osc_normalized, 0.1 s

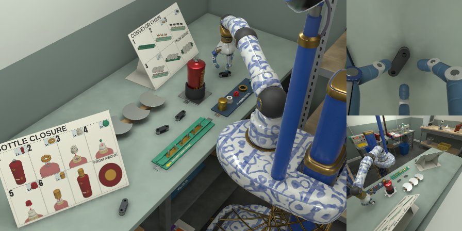R 511 -460 51, -1 1 -100, 79 -62 -1, 48, tips 0 -32 147, 28 16 146, -27 16 147. Base. Camera -360 1182 1253, 45 -62 -64, -81 -59 0

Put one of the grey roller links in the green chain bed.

[-0.004, -0.001, -0.063, 0.000, 0.000, 0.000, 0.32, 0.000, 0.000, 0.000, 0.000, 0.000, 0.000, 0.000, 0.000, 0.000, 0.000, 0.000, 0.000]
